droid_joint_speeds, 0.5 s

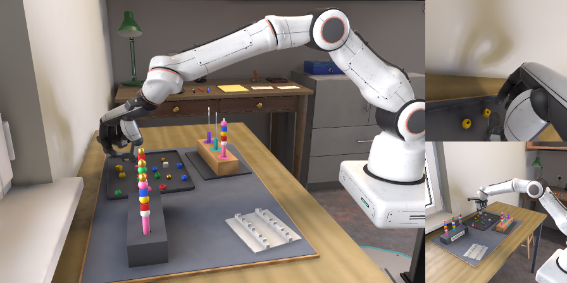R joints -8 42 68 -51 48 49, 865 33 44, 8 -4 -100, 86 -51 9, 6, tips 24 47 155, 25 87 156, 8 62 105, -14 57 94, -30 55 84. Torso joints 329. Base. Camera 623 981 427, -2 -94 -33, -100 2 0

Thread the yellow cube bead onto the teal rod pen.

[-0.02, 0.07, -0.02, -0.04, -0.01, 0.09, 0.95, 0.000, 0.000, 0.000, 0.000, 0.000, 0.000, 0.000, 0.000, 0.000, 0.000, 0.000, 0.000, 0.000, 0.000, 0.000, 0.000, 0.000, 0.000, 0.000]
